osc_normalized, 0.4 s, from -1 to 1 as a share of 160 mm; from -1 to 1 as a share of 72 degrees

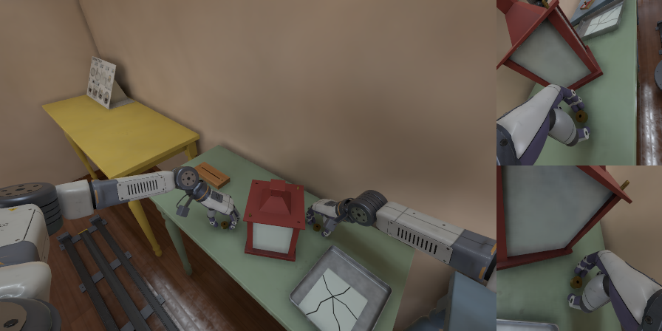R 618 -30 799, -1 0 -100, 64 77 -1, 42, tips 15 17 124, 24 75 126, 6 75 125, -10 40 66, -22 39 59. L 513 271 798, 0 0 -100, -34 94 0, 37, tips 15 -21 124, 24 -73 125, 6 -73 125, -10 -41 66, -21 -40 59. Base. Camera 130 31 1408, 73 28 -62, 36 -93 0

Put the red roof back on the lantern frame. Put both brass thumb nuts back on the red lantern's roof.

[0.001, 0.001, -0.002, 0.000, 0.000, 0.000, 0.57, 0.004, 0.060, -0.012, -0.003, -0.031, -0.006, 0.000, -0.034, -0.010, 0.000, 0.000, 0.000, 0.000, 0.000, 0.000, 0.001, 0.001, -0.006, 0.000, 0.000, 0.000, 0.22, 0.000, 0.000, 0.000, 0.000, 0.000, 0.000, 0.000, 0.000, 0.000, 0.000, 0.000, 0.000, 0.000, 0.000, 0.000, 0.000, 0.000, 0.000]
